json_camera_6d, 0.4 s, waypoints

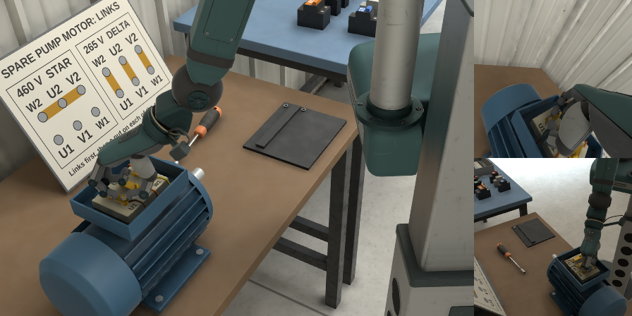R -185 68 978, -6 86 51, -99 -11 6, 4, tips 17 34 105, 20 61 108, 7 45 70. Base. Camera 868, -6 -77 -64
{"arm": {"position": [-0.185, 0.068, 0.978], "rotation": [-0.110, 0.503, -0.857, -0.992, -0.111, 0.062], "gripper": 0.004, "thumb": [0.017, 0.034, 0.105], "index": [0.020, 0.061, 0.108], "middle": [0.007, 0.045, 0.070]}, "base": [0.000, 0.000, 0.000]}

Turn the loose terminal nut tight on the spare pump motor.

{"arm": {"position": [-0.185, 0.068, 0.977], "rotation": [-0.111, 0.503, -0.857, -0.992, -0.111, 0.063], "gripper": 0.000, "thumb": [0.011, 0.040, 0.105], "index": [0.026, 0.053, 0.107], "middle": [0.007, 0.045, 0.069]}, "base": [0.000, 0.000, 0.000]}
